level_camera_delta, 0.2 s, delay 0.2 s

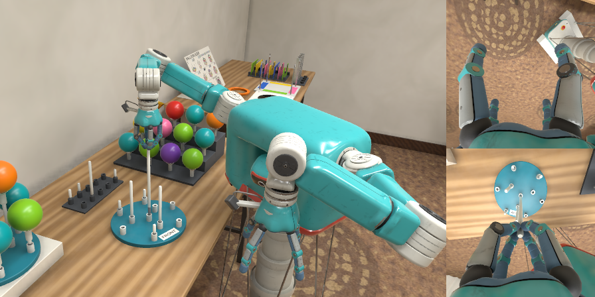R -195 557 1152, 0 100 0, 95 0 31, 5, tips 0 -10 123, 9 0 124, 0 8 123, -8 0 124. L 134 519 624, 0 100 0, -63 0 78, 126, tips 0 73 123, 73 0 123, 0 -73 123, -73 0 123. Base. Camera 1602, 3 43 90, 100 -7 0

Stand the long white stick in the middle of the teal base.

R500517501500500500495t500511493i481500488m500484489r519500489 L500500500 B500500500
